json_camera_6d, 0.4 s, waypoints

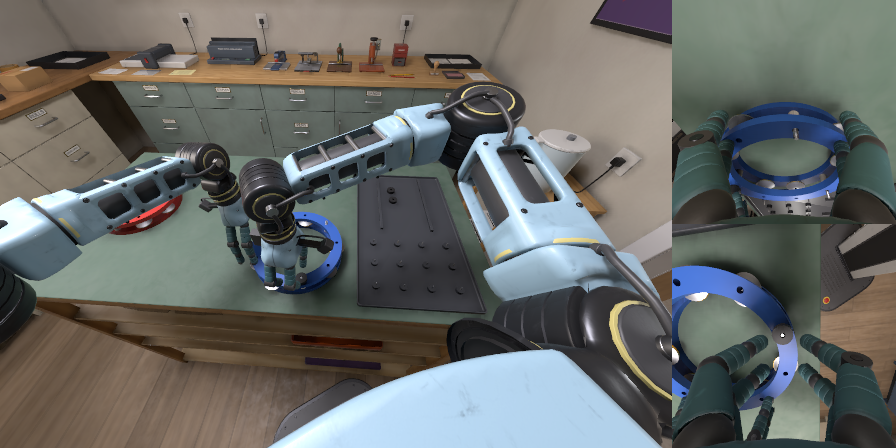R -94 100 472, 0 66 75, -17 74 -65, 32, tips 18 -24 131, 19 24 131, -19 24 131, -19 -24 131. L -195 34 567, 21 67 71, 20 -74 64, 112, tips 19 66 131, 19 -66 131, -19 -66 131, -19 66 131. Base. Head -26 49. Camera 497, 0 -66 -76
{"right": {"position": [-0.094, 0.100, 0.472], "rotation": [0.985, 0.131, -0.115, -0.174, 0.743, -0.646], "gripper": 0.032, "thumb": [0.018, -0.024, 0.131], "index": [0.019, 0.024, 0.131], "middle": [-0.019, 0.024, 0.131], "ring": [-0.019, -0.024, 0.131]}, "left": {"position": [-0.195, 0.034, 0.567], "rotation": [-0.958, -0.005, 0.286, 0.196, -0.742, 0.641], "gripper": 0.112, "thumb": [0.019, 0.066, 0.131], "index": [0.019, -0.066, 0.131], "middle": [-0.019, -0.066, 0.131], "ring": [-0.019, 0.066, 0.131]}, "base": [0.000, 0.000, 0.000], "head": [-0.460, 0.856]}

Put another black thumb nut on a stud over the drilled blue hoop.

{"right": {"position": [-0.064, 0.064, 0.476], "rotation": [0.994, -0.084, 0.073, 0.112, 0.750, -0.652], "gripper": 0.032, "thumb": [0.018, -0.024, 0.131], "index": [0.019, 0.024, 0.131], "middle": [-0.019, 0.023, 0.130], "ring": [-0.019, -0.023, 0.130]}, "left": {"position": [-0.196, 0.040, 0.575], "rotation": [-0.962, -0.013, 0.272, 0.192, -0.742, 0.642], "gripper": 0.112, "thumb": [0.019, 0.066, 0.131], "index": [0.019, -0.066, 0.131], "middle": [-0.019, -0.056, 0.134], "ring": [-0.019, 0.060, 0.134]}, "base": [0.000, 0.000, 0.000], "head": [-0.459, 0.856]}
